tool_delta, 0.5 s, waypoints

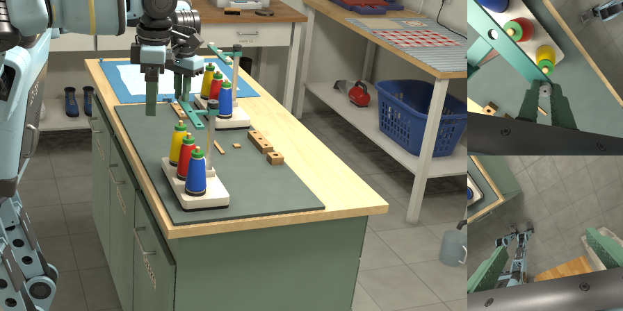R -128 505 1322, 0 100 0, 7 0 -100, 110. L -93 677 1817, 1 100 2, -81 0 58, 16. Base. Camera 936, 3 42 91, 100 -8 0

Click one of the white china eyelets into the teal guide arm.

R499500499500500500500 L500500500501500501484 B500500500
